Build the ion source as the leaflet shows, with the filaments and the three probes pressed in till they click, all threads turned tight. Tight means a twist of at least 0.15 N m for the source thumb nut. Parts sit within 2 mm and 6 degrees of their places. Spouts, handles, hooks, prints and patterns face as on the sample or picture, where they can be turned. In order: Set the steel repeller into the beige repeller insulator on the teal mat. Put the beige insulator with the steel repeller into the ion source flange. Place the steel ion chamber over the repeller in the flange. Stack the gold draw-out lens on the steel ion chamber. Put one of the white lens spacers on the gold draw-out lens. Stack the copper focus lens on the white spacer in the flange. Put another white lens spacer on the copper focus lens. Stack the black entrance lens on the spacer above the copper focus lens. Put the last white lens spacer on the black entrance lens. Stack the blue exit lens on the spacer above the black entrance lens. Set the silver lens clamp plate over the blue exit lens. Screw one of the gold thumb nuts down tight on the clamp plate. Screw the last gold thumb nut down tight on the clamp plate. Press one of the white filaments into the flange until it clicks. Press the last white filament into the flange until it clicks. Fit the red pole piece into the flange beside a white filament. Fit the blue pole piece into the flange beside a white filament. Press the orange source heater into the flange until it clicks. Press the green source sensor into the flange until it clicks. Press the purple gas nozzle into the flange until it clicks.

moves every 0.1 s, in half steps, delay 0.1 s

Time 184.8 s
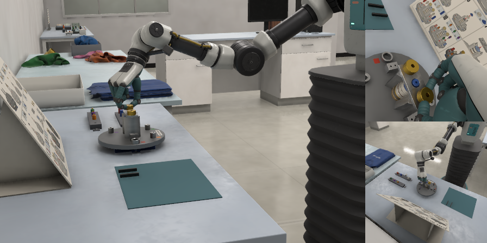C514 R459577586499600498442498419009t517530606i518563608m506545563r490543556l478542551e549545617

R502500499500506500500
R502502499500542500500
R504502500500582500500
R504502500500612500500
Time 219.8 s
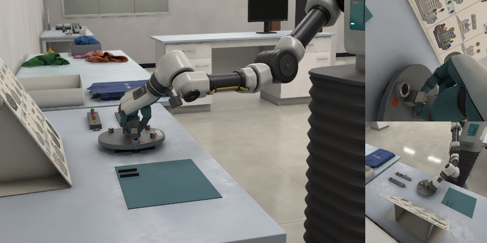C514 R465586565487586549403499476005t515533624i516561625m507545562r490542556l478542551e566548583

R503500498t503525490i504476490m500500501
R503508498t505537481i507465481
R503512498i507464480
R502516499t506537481i507464480
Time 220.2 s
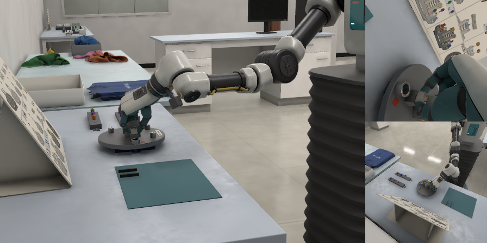C514 R466587565487586549403499476004t515534624i516561625m507545563r490543556l478542551e566548583

R502520499
R503524501m500501500
R503524501
R503520501
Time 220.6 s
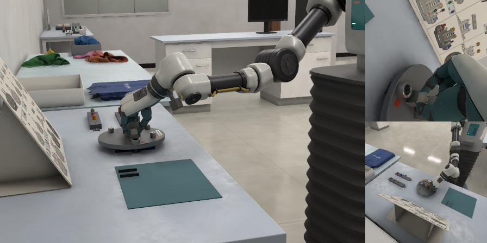C514 R466587565486586549403498476004t513534624i516561624m507545563r490543556l478542551e566547583

R503510501
R503498501
R503496501
hold
